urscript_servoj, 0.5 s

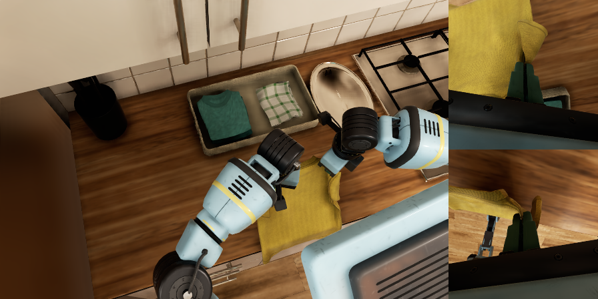R joints 154 15 -101 80 123 -95 36, 504 -48 1112, 0 0 -100, 46 -89 0, 2. L joints 154 26 -101 87 -59 97 33, 503 124 1112, -1 0 -100, 46 89 0, 2. Torso joints 367. Base. Camera 265 316 1944, 40 -13 -91, -29 -96 1
servoj([2.6901, 0.2596, -1.7551, 1.3966, 2.1428, -1.6589, 0.6324]) # right
rq_move(249) # right
servoj([2.6935, 0.4607, -1.7557, 1.5253, -1.0313, 1.6968, 0.5679]) # left
rq_move(250) # left
set_torso([0.367])
set_base([0.000, 0.000, 0.0000])

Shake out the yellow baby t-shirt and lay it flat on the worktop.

servoj([2.6593, 0.2369, -1.8314, 1.3780, 2.1349, -1.5805, 0.7894]) # right
rq_move(255) # right
servoj([2.6503, 0.4393, -1.8119, 1.5118, -1.0667, 1.6269, 0.7387]) # left
rq_move(255) # left
